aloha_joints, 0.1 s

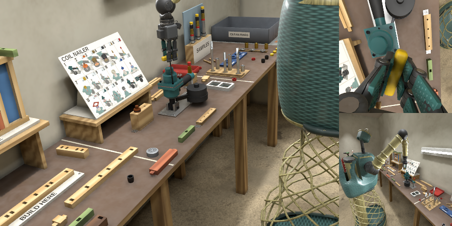R joints 143 20 25 111 138 48 168, 691 -150 291, 0 1 -100, -80 60 0, 17. Torso joints 655. Base. Camera 13 1521 845, 35 -84 -42, -93 -35 -9
[2.502, 0.350, 0.443, 1.934, 2.408, 0.841, 2.939, 0.15, 0.655, 0.000, 0.000, 0.000]

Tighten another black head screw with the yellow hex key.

[2.500, 0.349, 0.446, 1.931, 2.405, 0.849, 2.927, 0.00, 0.655, 0.000, 0.000, 0.000]
